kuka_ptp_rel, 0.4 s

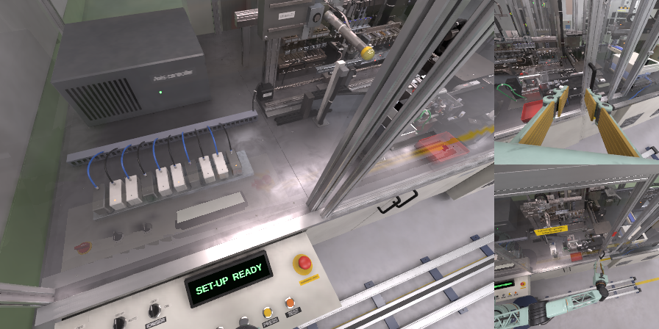R joints 0 59 55 69 62 83, 1163 281 357, 31 82 -48, 91 -40 -10, 45. Torso joints 163. Base. Camera 5 276 760, 19 52 -83, 94 -35 0

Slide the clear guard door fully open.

PTP_REL {A1 -1.15, A2 2.47, A3 -8.39, A4 -6.69, A5 -2.43, A6 6.40}
